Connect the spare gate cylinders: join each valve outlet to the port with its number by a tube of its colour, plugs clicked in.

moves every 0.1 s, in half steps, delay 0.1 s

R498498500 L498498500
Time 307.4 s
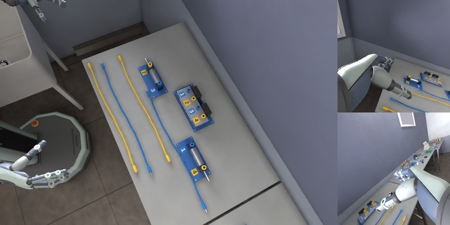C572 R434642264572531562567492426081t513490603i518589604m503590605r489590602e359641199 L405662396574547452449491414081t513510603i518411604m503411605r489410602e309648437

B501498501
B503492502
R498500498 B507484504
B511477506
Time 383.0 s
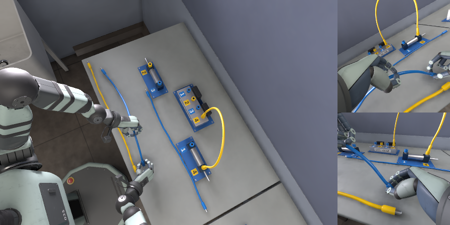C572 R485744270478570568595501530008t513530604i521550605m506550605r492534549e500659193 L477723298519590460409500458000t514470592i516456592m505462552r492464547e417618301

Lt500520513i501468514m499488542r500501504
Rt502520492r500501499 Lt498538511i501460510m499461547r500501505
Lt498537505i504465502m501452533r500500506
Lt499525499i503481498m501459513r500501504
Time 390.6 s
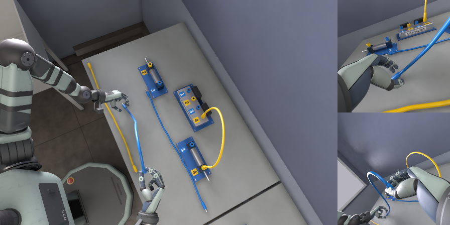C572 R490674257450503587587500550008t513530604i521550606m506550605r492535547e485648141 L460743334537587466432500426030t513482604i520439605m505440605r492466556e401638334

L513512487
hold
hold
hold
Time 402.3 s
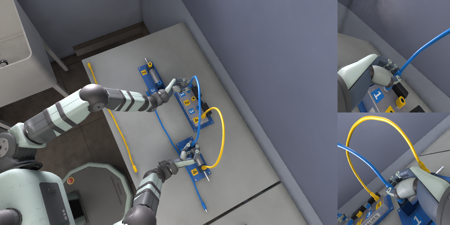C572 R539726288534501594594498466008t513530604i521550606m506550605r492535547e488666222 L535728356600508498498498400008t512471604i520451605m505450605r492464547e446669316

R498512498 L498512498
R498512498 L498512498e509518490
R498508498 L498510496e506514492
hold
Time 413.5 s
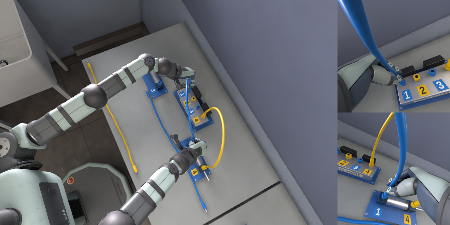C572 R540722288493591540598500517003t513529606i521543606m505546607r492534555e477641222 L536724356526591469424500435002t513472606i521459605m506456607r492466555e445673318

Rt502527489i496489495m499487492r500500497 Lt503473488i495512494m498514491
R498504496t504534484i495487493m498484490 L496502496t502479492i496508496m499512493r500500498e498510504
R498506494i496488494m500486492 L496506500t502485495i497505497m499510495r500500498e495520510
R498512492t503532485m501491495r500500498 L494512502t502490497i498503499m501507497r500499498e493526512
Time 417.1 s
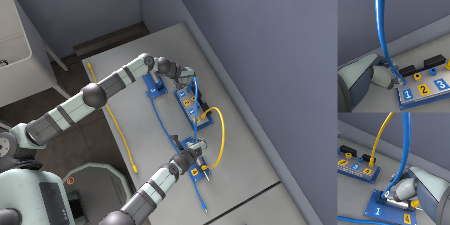C572 R540723288493591540598500518026t513520604i520559605m505559606r492534555e477641221 L536725356526591469424500435026t513480605i520441606m505441605r492467556e445671318

hold
R498500496
hold
hold
R496500500t500499500m500499499 L496500496500502500500t500499500i500502500
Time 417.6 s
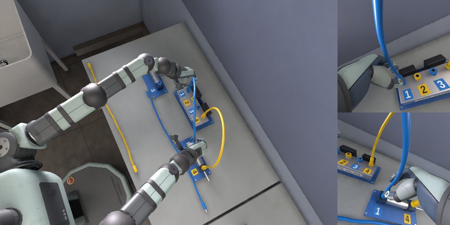C572 R540723288493591540598500518026t513520604i520559605m505559606r492534555e477641221 L536725356526591469424500435026t513480605i520441606m505441605r492467556e445672318

R496500502t500503500i500497500m500495499 L496502496t500495500i500505500m500504500
Rt500504500i500496500m500495500 Lt500494500i500506500m500505500
R498498500m500496500 Li500506500m500505500
Rt500504500i500496500m500496500 Lt500495500i500506500m500505500
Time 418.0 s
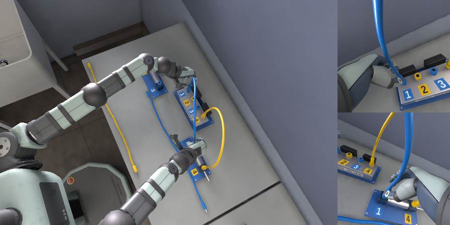C572 R540723289493591540598500518021t513522604i520557605m505555605r492534555e477641222 L536725356526591469423500436019t513477605i520445606m505444605r492467556e445674319

Rt500504500i500496500m500495500 Lt500495500i500506500m500505500
Ri500496500 Lt500495500i500507500m500505500
Rt500504500i500496500m500495500 Lt500495500i500507500m500505500
Rt500504500i500496500m500495500 Lt500495500i500507499m500505500
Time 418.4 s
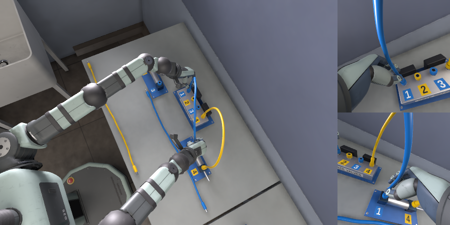C572 R540723289493591540598500518012t513527604i520552605m505550605r492534555e477641222 L536725356526591469423500436007t513471605i520452606m505450605r492467556e445674319

Rt500504500i500496500m500495500 Lt500494500i500508498m500505500
Rt500504500i500496500m500495500 Lt500492499m500505500
Rt500505500i500496500m500494500 Lt499498499i499504499m500505500
Rt500506500i500495500m500493499 Lm500506500
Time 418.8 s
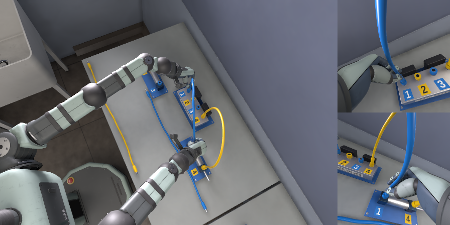C572 R540723289493591540598500518006t513529605i520547605m505547606r492534555e477641222 L536725356526591469423500436002t513469606i522456606m505455606r492467556e445674319

Rt500502499i500495500m500498499 Lt499496499i498505499m500505499
Ri500495500 Lt501482494i497510496m500505496r500499499
Ri500495499 Lt502471489i495513494m499509493r500500497
R498504496t500510498i499498499m500494498 L496504494t503465484i493516493m498513491
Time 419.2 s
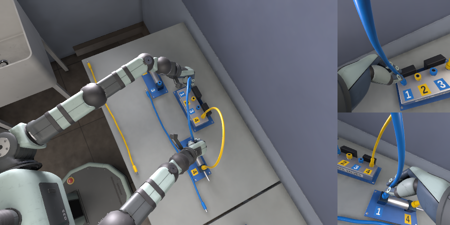C572 R540723289493591540598500518003t513528605i520542606m506546607r492534555e477641222 L536725356526591469423500436001t513471606i522458606m506458606r492466555e445674319

R498506492t500513497i499498499m499493497r500500499 L496506494r500500498
R501510490r500500498 L496512494t503467484r500500498
R500518492 L496520494r500500498
R498524492m500493497 L496528496r500500498
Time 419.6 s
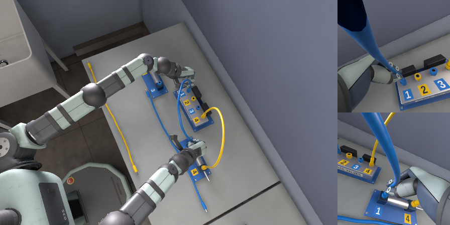C572 R540723288493591541598499518002t513529605i520541605m505546607r492534554e477641222 L536725356526591469423501436000t514469606i522459605m506458605r492466552e444674319

R496530494 L496534496r500500498
R496536496r500500499 L496538500m499504498r500500498
R496542498 L496544500r500500498
R496544498 L496546502r500499498
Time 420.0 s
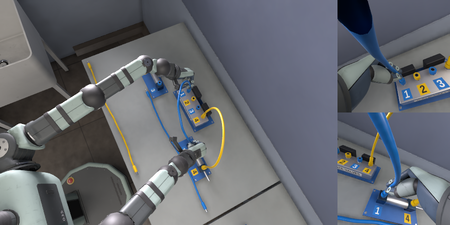C572 R540724287495591542598498517002t513529605i520541605m506546607r492534553e478642222 L536726356528591469423502436000t514468605i522459605m504467600r492466550e444676320

Rt500513496 Lt501473488i494513494m500500501
Ri499497498m499491496 L500544502t500479492i495510496m500498502
Rt500515495i499496498r500501499 Lt500485495i496508497m500496503r500499501
Rt500516495m499490496 Lt500488497i498508497m501495503r500500502
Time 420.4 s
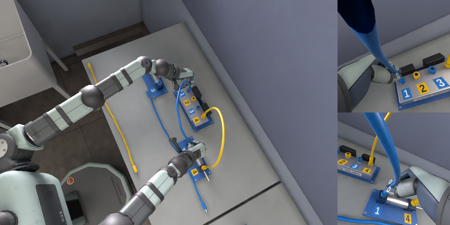C572 R540724287495591542598497517001t514530605i520541605m506546607r492534552e478643222 L536726355528591469423503436000t513468605i521457606m504467601r492465548e444677320

Rt500517494m498490495 L498542502r500500503
R496542500t500518494i498495498m498489495r500500499e510516503 L498534500t500490497i498507498m501495502
R498544502t500519493i498494497e514520501 L498514494498500506500t499498498i499499500m501489503r500501503
R500546502t500520493m499488494r500500499e514522501 L498504492t499508499i498489500m502481503r500501504
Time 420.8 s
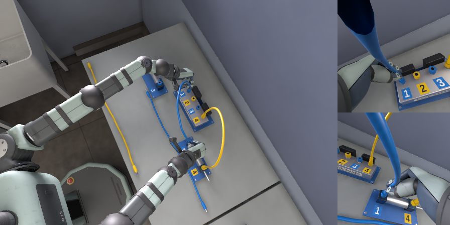C572 R540724287495591542598497517001t514530605i520541605m505546607r492535551e478643221 L535726356528591469423502436000t514468606i522457606m505464602r492465551e444677319

Rt501521492r500500499e514520501 L502504494t499513499i499487499m500481502r500501504
R496536496496502504500t500518494i498495498m500490495 Lt499513500i498485499m500479503
R496536496t500515495i498497498m500492496 Li497489498m499480504
R496526496t499511497i499498499m500494497 Lt500503500i497492498m500480504
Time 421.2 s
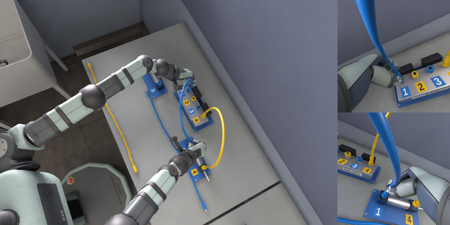C572 R540726288495591542598498517000t514530605i520540605m505545606r492535550e480644220 L535726354526591468423500436016t513477605i521445605m505452601r492466555e446673317

R496508496r500500501 Li499499500m500487503
R496496496 L500496500i501502501m500501501
R496492496i499498499r500500502 L498486498i501504501m500507500
R496492494 L498482496
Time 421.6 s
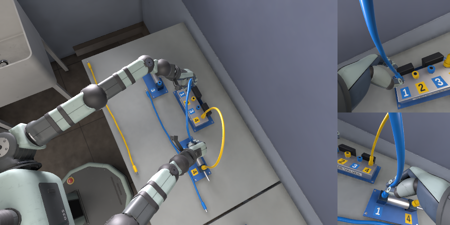C572 R540725288493591540599500517001t514530605i520541605m505545606r492535551e479642220 L535727355526591468423500436031t513480605i519439605m505434606r492466555e446672317

R498494494 L498490498
Rm500493497 L498498500
hold
hold
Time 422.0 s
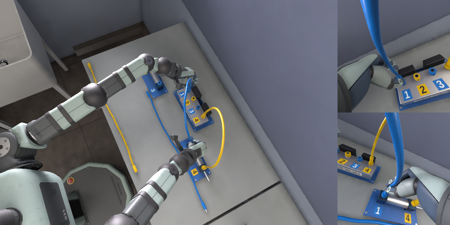C572 R540724288493591540599500517001t514530605i520541605m505545607r492535552e479641220 L536725356526591468423500436026t513480605i520442605m505441606r492466555e445673319

Rt500513496m499493496
Rt500514496i498496498m499492496
Rt500515495r500500499
Rt500516495i498495498m499491496
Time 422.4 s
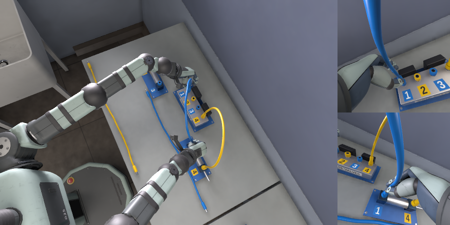C572 R540724288493591540599500517001t514530605i520542605m506545607r492535552e479641220 L536725356526591468423500436026t513480605i520442605m505441606r492466555e445674319

Rt500517494i498494497m499490495
Rt500519493r500500499 Lt500499500m500502500
R498496496t501520493i498493497m499489494 L492498492t500495500i500504500m500505500
Rt501521493i498492497 L492498492502498500500m500505500
Rt501522492m499488494r500500499 Lt500495500i500504500m500506500
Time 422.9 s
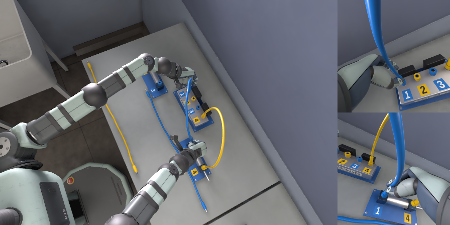C572 R540724288493591540599500517001t514530605i520542605m505545607r492535551e479641220 L536725356526591468423500436022t513478605i520443605m505444606r492466555e445673319

Rt501523491i497491496m500488493 Lt500496500i500504500m500506500
Rt502524490i497490496m500487493 Lt500495500i500504500m500506500
Rt502525489i497489495m498486492r500501499 Lt500495500i500504500m500506500
Rt501526489i497488495m497485492 Lt500495500i500504500m500506500
